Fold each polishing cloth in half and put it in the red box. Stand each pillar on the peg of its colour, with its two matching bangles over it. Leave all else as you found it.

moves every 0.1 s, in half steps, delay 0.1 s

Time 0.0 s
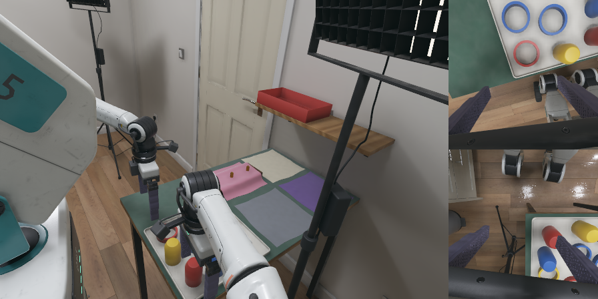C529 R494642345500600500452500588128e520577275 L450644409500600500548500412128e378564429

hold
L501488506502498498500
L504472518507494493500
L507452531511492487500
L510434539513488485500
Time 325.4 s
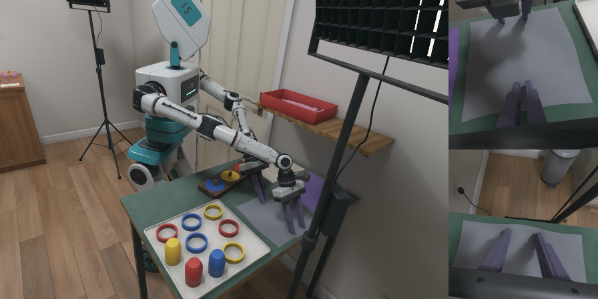C529 R584679426529587459418500442046e494598468 L557677464534581452418500442000e519603568

R498510500502500502491 L502502498
R498512500 L502504496
R498512500500500500491 L502504496
L502504498
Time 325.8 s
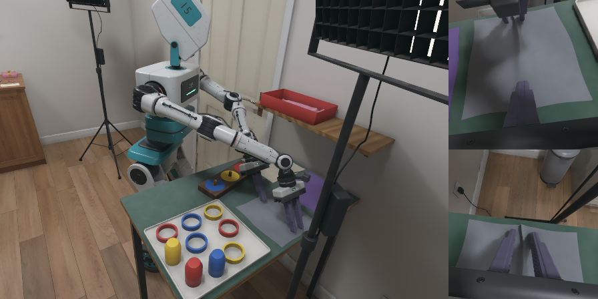C529 R584679426529587459418500442029e494599469 L557677464534581452418500442000e518604567

R498512500500500502491 L500504498
L502506498
R498510502502500502495
R498512502 L500504496
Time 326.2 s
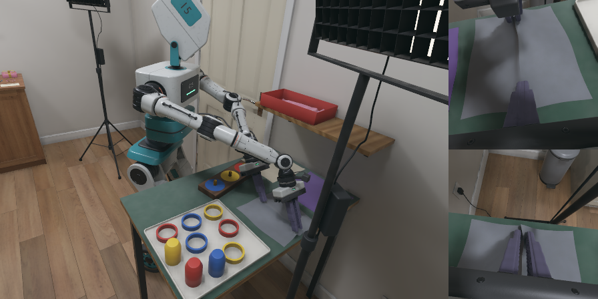C529 R584679426529586459418500442012e495599469 L557678464534581452418500442000e518604567

R498512502502500500497 L496504496
L493506493
R502502500500500500500 L500502500500500500500
hold
R502502500 L500502500500500500500
hold
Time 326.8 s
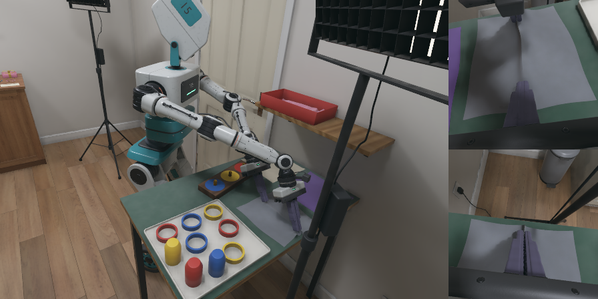C529 R584679426529587459418500442002e495599469 L558678464534581452419500442000e518604567

hold
L496496502500500500540
L494492503498500500540
L495488506496500498540
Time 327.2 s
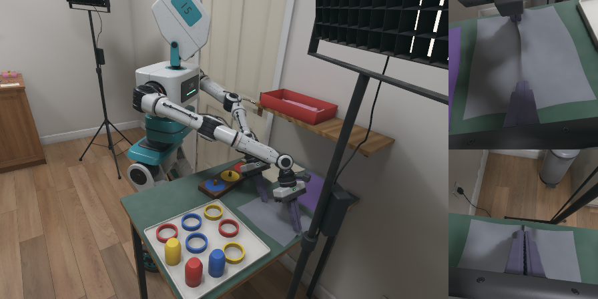C529 R584679426529587459418500442002e495599469 L558678464534581452419500442000e518604567

L493486507496502498540
L491484507496502498540
L491486505496500498528
L494492503494500495500
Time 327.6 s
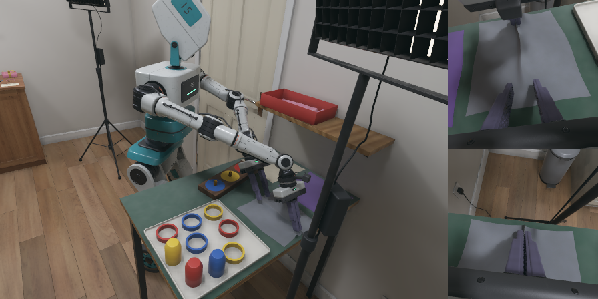C529 R584679426529587459418500442002e495599469 L557675465536579449418500443046e522602571

L496498500494500495500
L500502500496500498500
hold
hold
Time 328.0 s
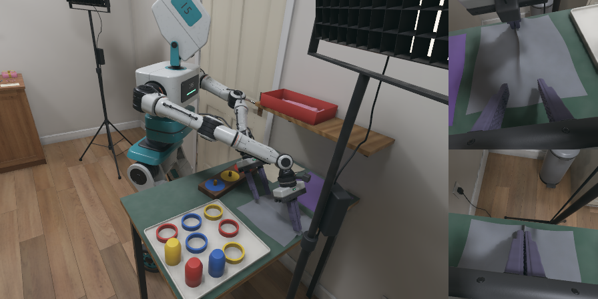C529 R584679426529587459418500442002e495599469 L556674466538576447418500442056e524602574

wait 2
L500504498
L500510498
L502516498
L502518496498500500500
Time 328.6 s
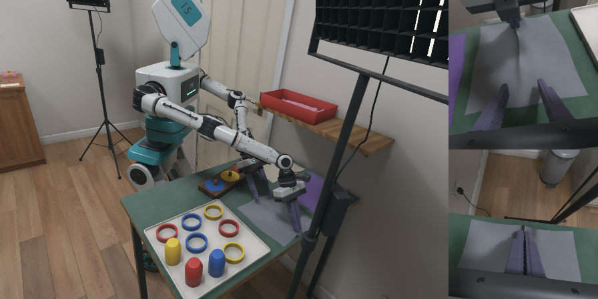C529 R584679426529587459418500442002e495599469 L556675466538576447418500442056e523604573

L502514496
L504510498
L502506500
hold
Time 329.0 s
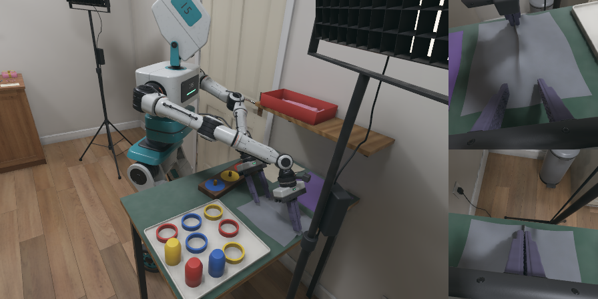C529 R584679426529587459418500442002e495599469 L556678465538575446418500442056e522605573

hold
hold
L500502500
L500504500
L500506500
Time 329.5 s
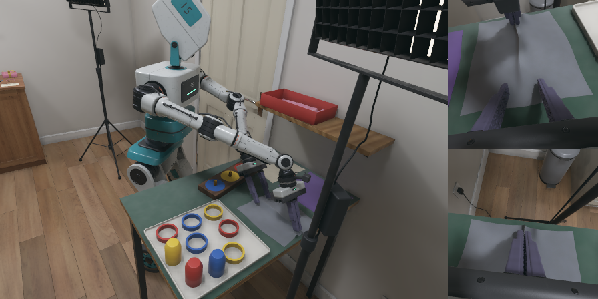C529 R584679426529587459418500442002e495599469 L556678465538575446418500442056e522605573

hold
R500502500 L500504500
L500506500
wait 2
L500506500500500502490
L500506500500500502490
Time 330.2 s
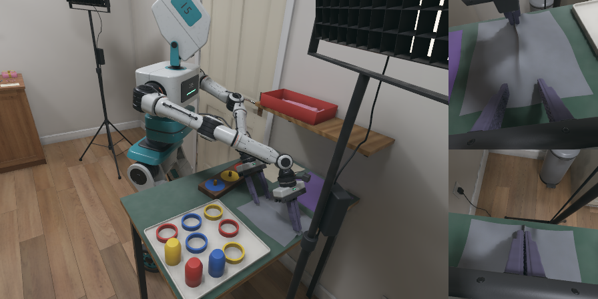C529 R584679426529587459418500442002e495599469 L556679465538575446418500443056e522606573

L500508500502500500490
hold
L500508500500500502490
L502508500500500502490
L500508500502500500490
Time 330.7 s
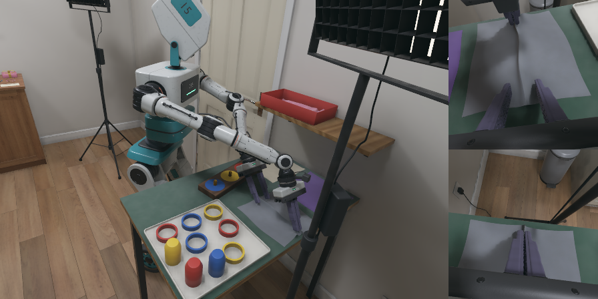C529 R584679426529587459418500442002e495599469 L556679465538575446418500443046e522606573

hold
L502508500500500502490
L502508502500500502490
L502508502502498500490
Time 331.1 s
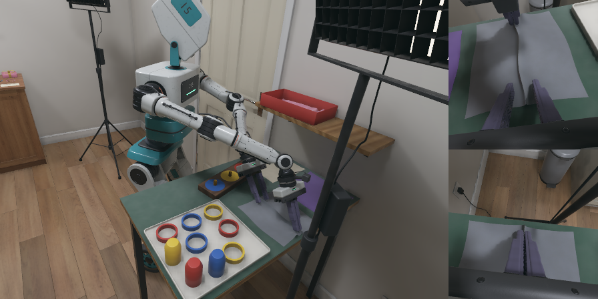C529 R584679426529587459418500442002e495599469 L556679465538575445418500443035e522606573

L500508500502500500490
L498508500500500502490
L500510502500500502491
L502510502502500500492
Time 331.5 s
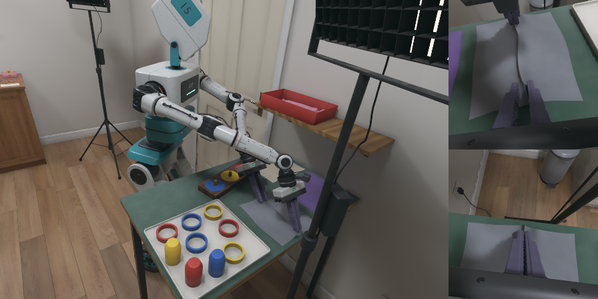C529 R584679426529587459418500442002e495599469 L556679465538575446418500443017e522606573

L500510500502500500495
hold
hold
L500508502
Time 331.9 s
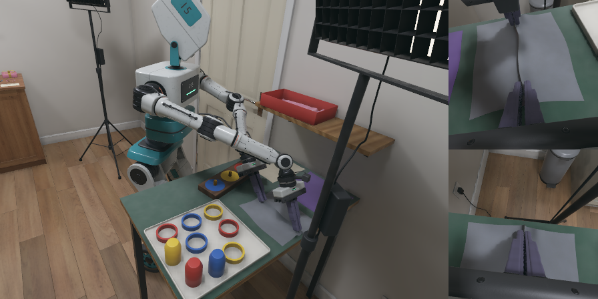C529 R584679426529587459418500442002e495599469 L556679465538575445418500443002e522606573

hold
hold
L500510502
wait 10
R500500500 L500506502
R500496500 L500500502
hold
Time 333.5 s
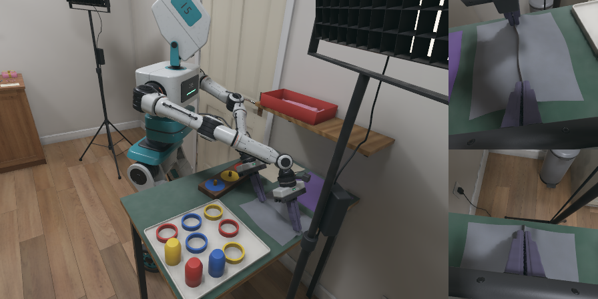C529 R584679426529587459418500442002e495599469 L556679465538575446418500443002e522606573

hold
hold
R500490500 L500490500
R500480502 L500478500
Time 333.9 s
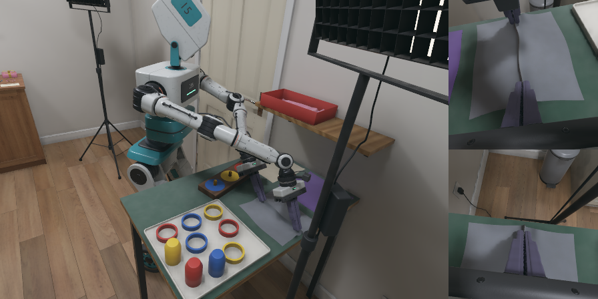C529 R584678426529587459418500442002e494598468 L556679465538575446418500443002e522606573

R496468504 L498466502502500502500
R496460504 L498460504
R496458504 L498456504
R495458506 L498456504502498500500
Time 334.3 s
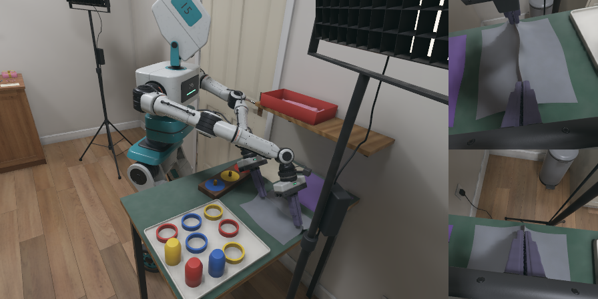C529 R584672426529586459418500442002e493592464 L556672466537576447418500443002e524602574

R495458506502500500500 L498456504
R495458506 L496458504502500502500e508472503
R495458508 L497458506e509468507
R495458508 L495458506502500502500
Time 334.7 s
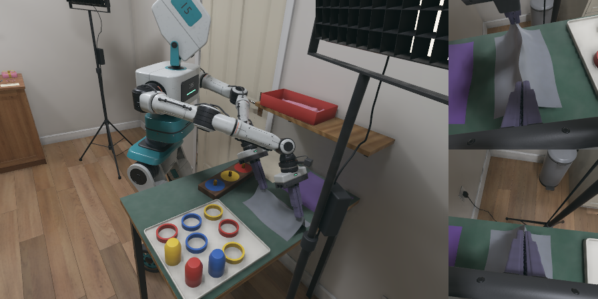C529 R583661428529587459418500442002e490583459 L555661467537577448419500442002e527595576

R493458507 L493458507
R493456507 L493456507502500502500
R495456508 L495456508504500502500
R495460508 L495460508
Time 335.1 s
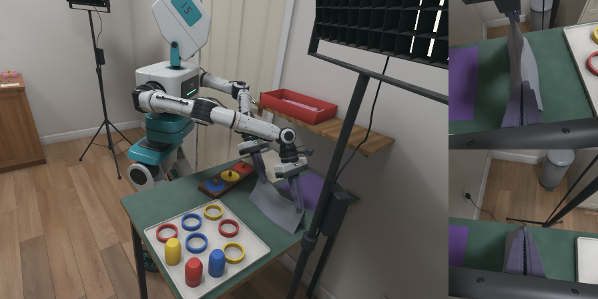C529 R582653429529587459418500442002e489578457 L554653468536578448419499442002e528591577

R495470506 L495468506
R496478504 L496480504
L500490502
R500498502
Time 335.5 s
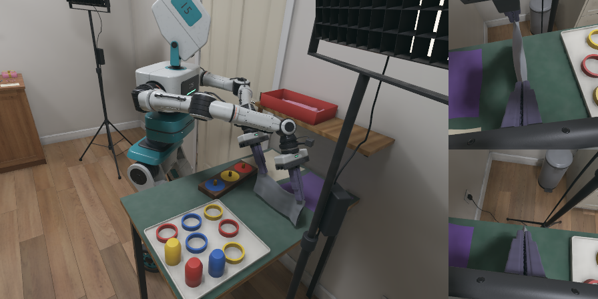C529 R581646431529587460418500442002e487573456 L553646469536579450419500442002e529587578

R500500500
L500500500
hold
hold
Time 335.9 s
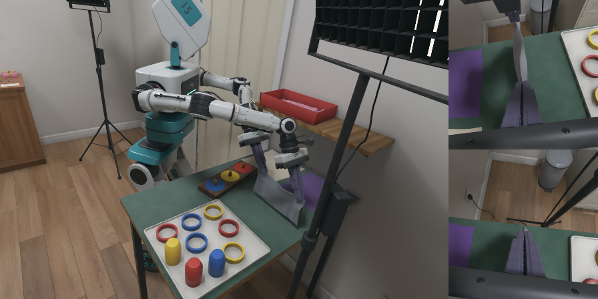C529 R581646431529587460418500442002e487573456 L553645469536579450419500442002e529587578

hold
hold
hold
hold
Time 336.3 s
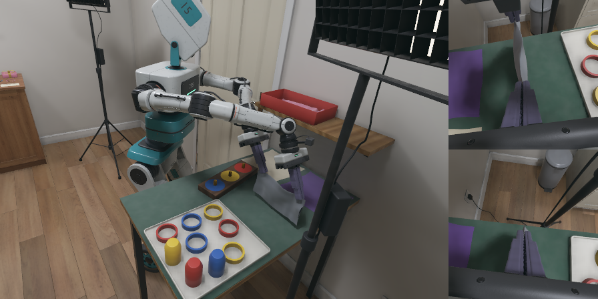C529 R581646431529587460418500442002e487573456 L553645469536579450419500442002e529587578

hold
hold
hold
hold
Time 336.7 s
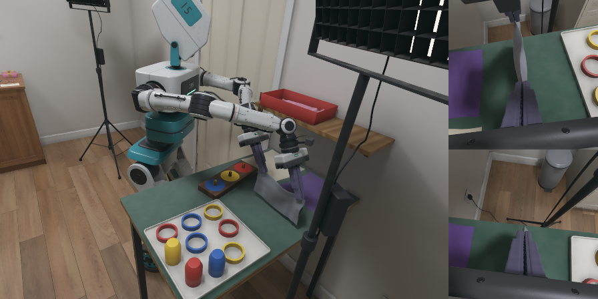C529 R581646431529587460418500442002e487573456 L553645469536579450419500442002e529587578

hold
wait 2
R491484505500502498500 L495484506502502500500
R483464510502504496500 L489464513504504498500
R475446514503506494500 L482446520505506494500e507458515
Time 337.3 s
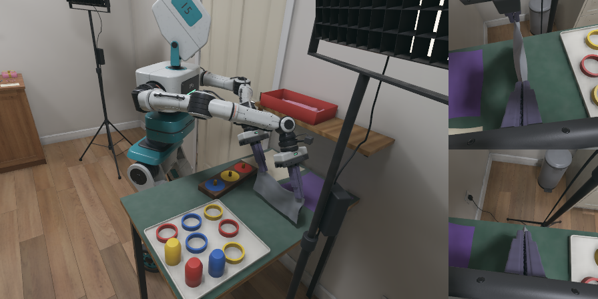C529 R579642432530586459418502443002e485570454 L552641471535579450418501443002e529584580

R470436517505506494500 L480438524505508494500
R466430517505508494500 L479432526507508495500
R466430519505508494500 L478430524507508495500
R466432519505508494500e465452489 L478430524507508495500
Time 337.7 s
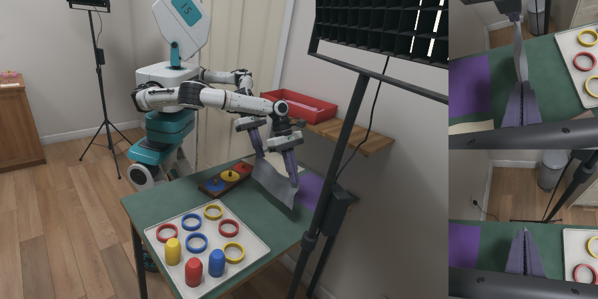C529 R573629435532586460415507447002e479563450 L548629475536579451415506448002e531577583

R466430519505508494500e467456491 L480430524505508494500
R466430517505510494500e467464491 L478432524505508494500
R464430515505510494500e467466491 L478432522507508495500
R463430511505508494500 L476430518507508493500
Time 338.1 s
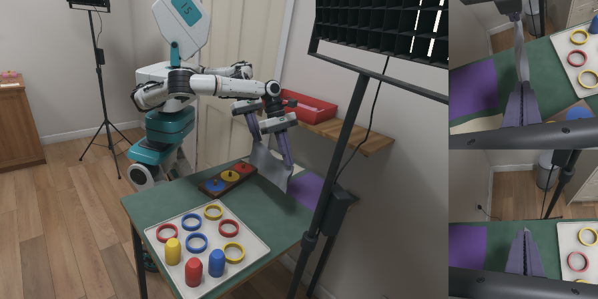C529 R565614439534585461413513453002e471553447 L543613481537579451412512453002e531568587

R463430509505508494500 L477430514505508492500
R463432505503508494500 L475430510505508492500
R464432503503508492500 L477430506505508492500e482458500
R462430500505508492500 L476432504505508492500e480458498
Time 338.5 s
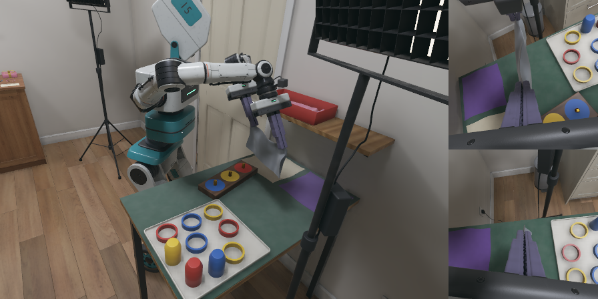C529 R557598441536585461411519459002e463547445 L538598484538579452411519459002e528559588

R462430500505510492500 L473430506505508492500e480462498
R462430500503510494500 L473430506505508492500e478462498
R462432500503508494500 L475432506503508492500e478462498
R462430500503508492500 L475430506503508492500
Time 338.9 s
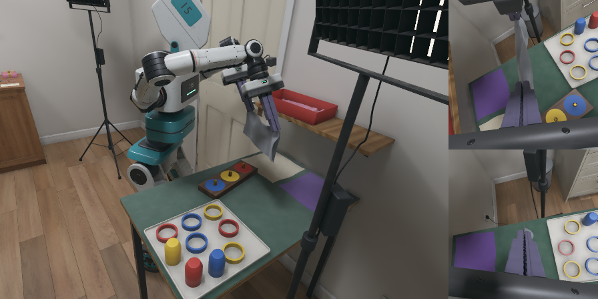C529 R548581441539583461410526466002e452541443 L532580485540578452409526466002e523548588

R464434501503508492500 L475434506505508492500
R472448501503508494500 L482446502505506494500
R482464500502506496500 L488464501502504496500
R492482499 L496482502
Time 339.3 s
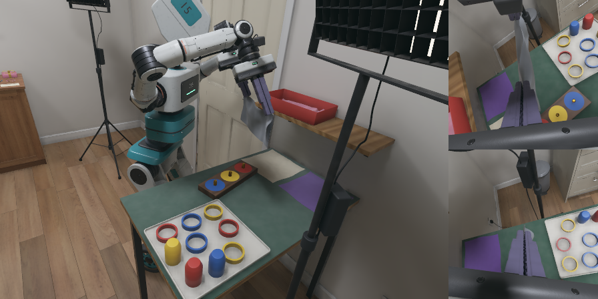C529 R541569441541582460409531471002e447538443 L527569486541578452409530471002e518542586

hold
R500500500
L500500500500502500500
hold
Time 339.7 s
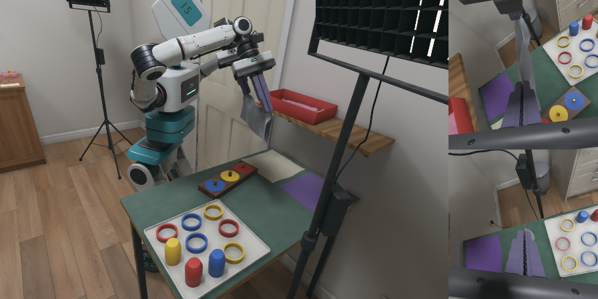C529 R541568441541582460409531471002e447538444 L527568486541577452409531472002e518542586

hold
hold
hold
B500500506
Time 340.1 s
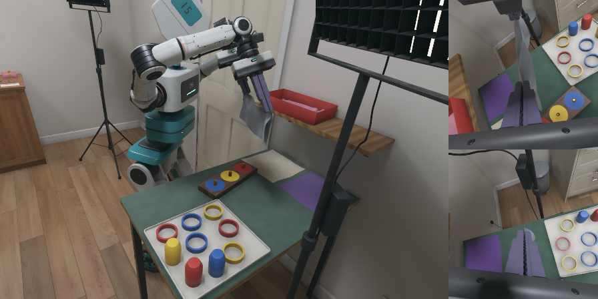C529 R541568441541582460409531471002e447538443 L527568486541577452409531472002e518542587

B500500520
R502500502 B500500536
L504500504 B500500550
B500500560
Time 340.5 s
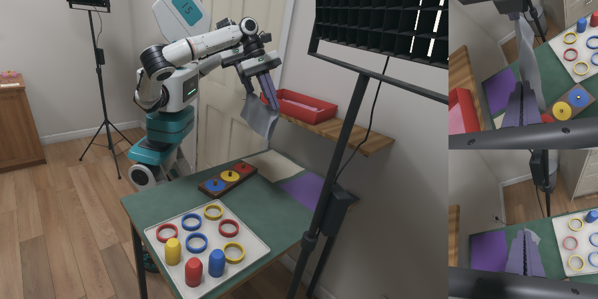C529 R552568453544582464413531463002e459538446 L534568496545577456412531463002e515542595

R502500502 B500500566
R502500502 L500500500500498500500 B500500568
B500500566
B500500559
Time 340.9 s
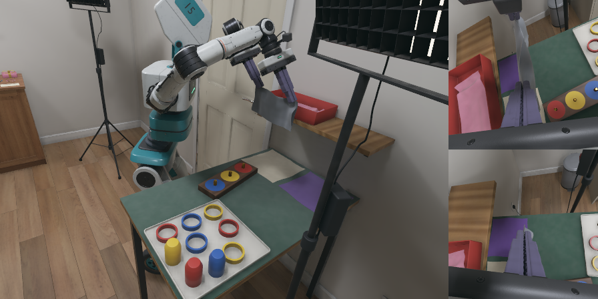C529 R570568477550582473421531448002e477538452 L545568516553577465420530448002e509542608

B500500549
B500500536
R498500498 L498500498 B500500520
R498500496
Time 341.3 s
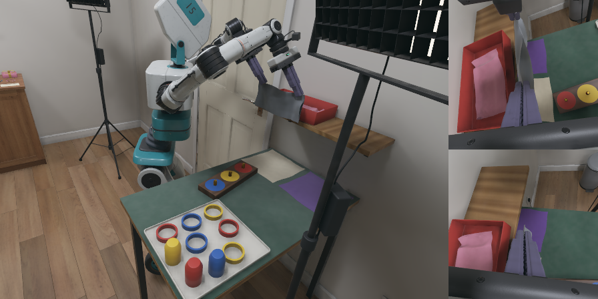C529 R581568497553582480429531437002e494538461 L550568532557577473429530437002e501542620

L498500496
hold
R500500500
hold
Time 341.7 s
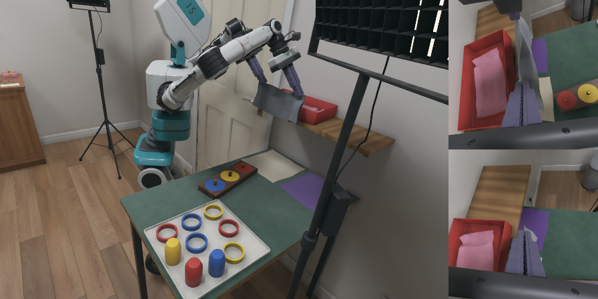C529 R581568496553582480429531437002e494538460 L550568532557577473428531437002e501542620

hold
hold
hold
hold
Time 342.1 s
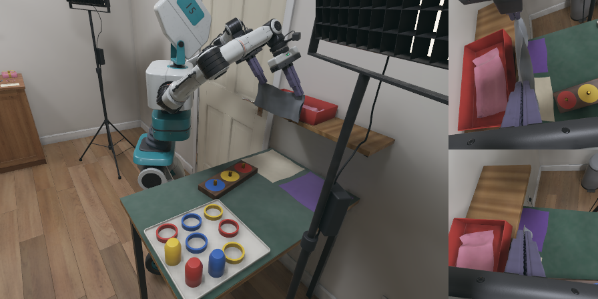C529 R581568496553582480429531437002e494538460 L550568532557577473429531437002e501542620

R511500509 L509500509
R522500518 L522500518
R533502529498500502500 L535502529498500502500
R541502536 L541502536
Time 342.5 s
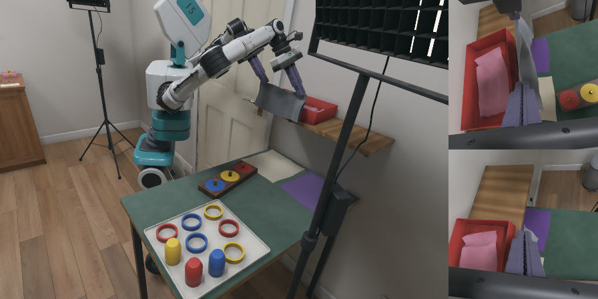C529 R584568499553582480428531437002e496538463 L553568534557578473428530437002e501543621

R545502538498500502500 L543502538
R545502536 L543502536498500500500
R545504536 L543504536498500502500
R545506536498500500500 L543508536498500502500
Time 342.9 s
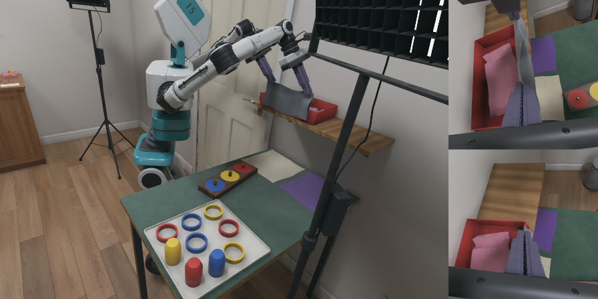C529 R594569507551583479428528437002e503537474 L562569542556578471428529437002e503546627

R541514534498500502500 L541516534498500502500
R539524534496500502500 L537524534498500502500
R535534529496500502500 L535534531496500504500e510522525
R532538527496498504500 L533538529496498504500e508522527
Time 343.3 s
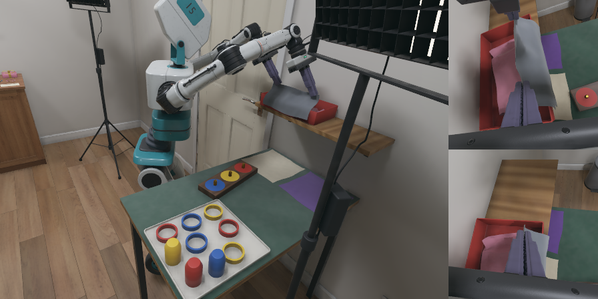C529 R602573514550584477427526437002e510539487 L571573550554578470427526437002e505551631

R532540527 L530540527498498504500
R532540527498500502500 L528540525498500504500
R530542525498500502500 L530542527
R528540525498500502500 L530542527498500502500
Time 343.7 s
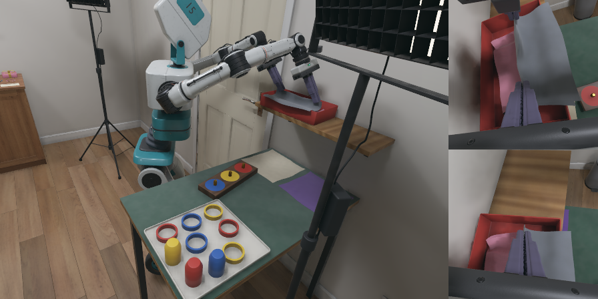C529 R609582520547585475427522436002e516544496 L578582556552579468427522436002e507556637

R522532518 L522532520
R515522513498500500500 L515522513
R507510507 L506510505
R502502502
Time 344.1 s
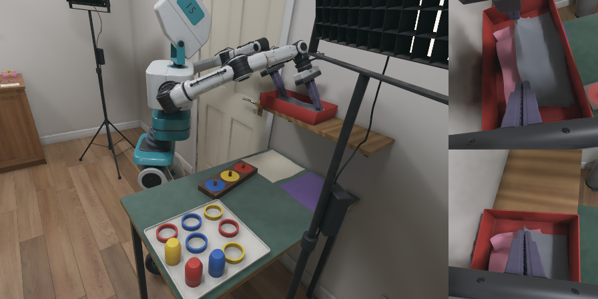C529 R614589524547584474426521436002e519549504 L582588560552579467427521436002e509562640

L500500500
hold
R500500500
R504504502502500500500 L504504502
R507508507 L509508507500500498500
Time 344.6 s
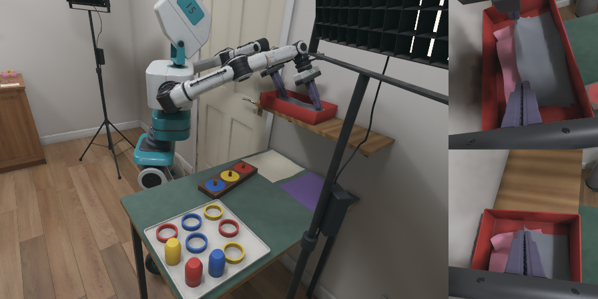C529 R614589524547584474427521436002e519549504 L582588560552579467427521436002e509562640

R513512511502500498500 L515512511502500496500
R517514514504500496500 L517514514502500496500
R519516512505500494500 L517516514502500496500
R519516514505500494500 L517516512504500496500
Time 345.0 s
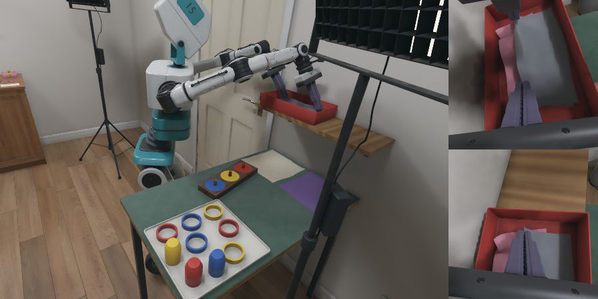C529 R616591526548584476427523436002e520551506 L585591562553579468427524436002e509563641

R515512511 L515512509504500496500
R509508507502500498500 L509508507
L504504504500500498500
hold
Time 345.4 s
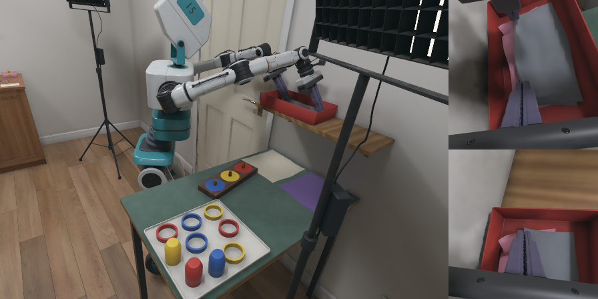C529 R619594528550584478427527437002e521553508 L588593564555578470427527437002e509565642

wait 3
R500500500500500500515 L500500500500500500514
R500500500500500500514
hold
hold
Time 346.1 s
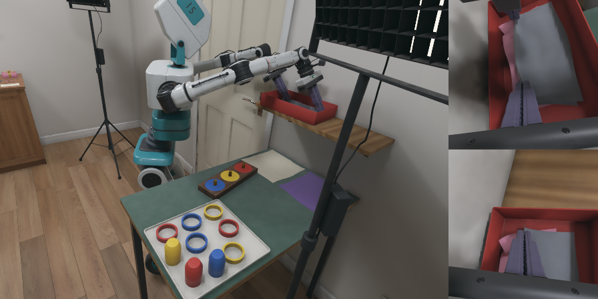C529 R619594528550584478427527437010e521553508 L588594564555578470427527437002e509565642

hold
hold
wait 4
R506498505505500494500 L506498503505500494500
R511496509509500487500 L511494507511500489500
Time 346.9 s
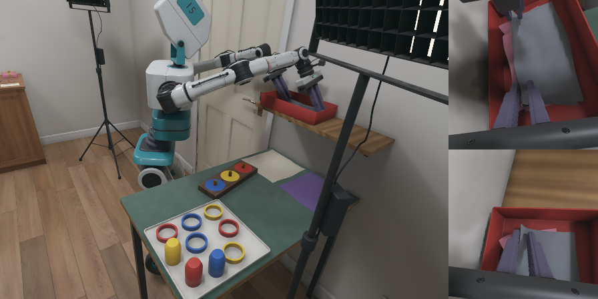C529 R619594528550584478427527437016e521553508 L588594564555578470428527437016e509565642

R515490511516500481500 L513490511516500483500
R515486513518498480500 L515488513518500480500e494480499
R511478511514498483500 L511478511514500483500
R505468507509500491500 L506468505509500491500
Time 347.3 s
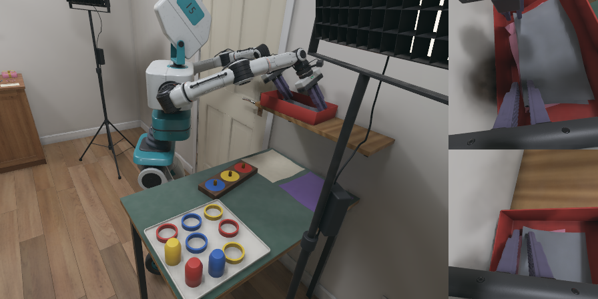C529 R622592531560579486432542440016e520551499 L591592566564573478432542440016e508562642

R500462502507500495500 L500462500505500494500
R496464498 L496464498
R496470496 L496470498
R498478498 L498478498
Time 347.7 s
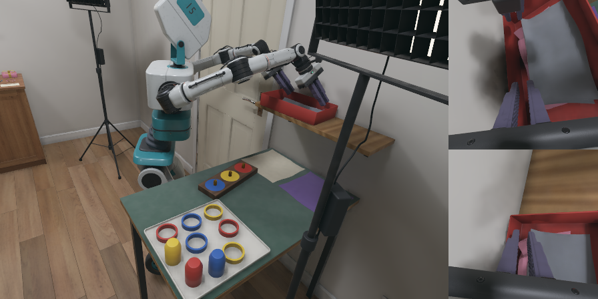C529 R623585531565576490434549442016e518549496 L591584567568571481434548442016e507558640

R500490500 L500490500502500500500
hold
hold
hold
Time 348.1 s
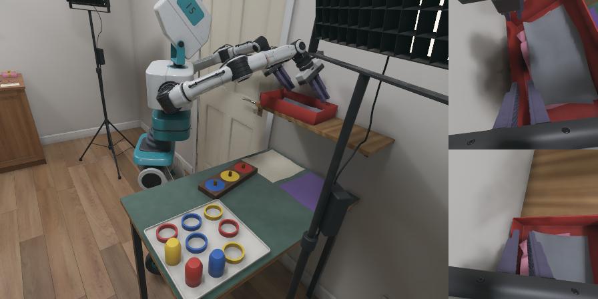C529 R622582531564576490434549442016e518548497 L591581566568571481434548443016e507557639

hold
R487488491500500502539 L487488491498498502539
R472476479497498506500 L470474481497498506500
R457460466497498512500 L455460470497498510500
R450454459497498514500 L447454465497496514500
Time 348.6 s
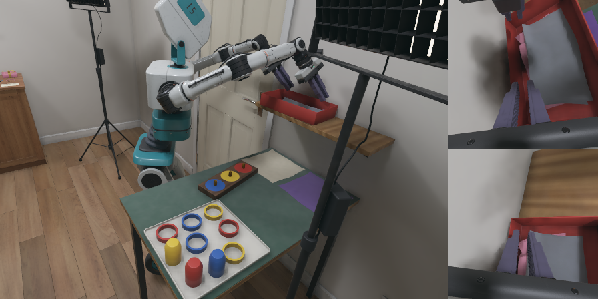C529 R618578528562578490433546441016e516545494 L587578564566573481433546441016e506554636

R446452457497498514500 L441452462497496516500
R442456456499496516500e474470475 L437454462499496514500e482458458
R438466458501496514500 L433464462501496514500e482460456
R436474458501498512500 L429472461502496516500e482466452
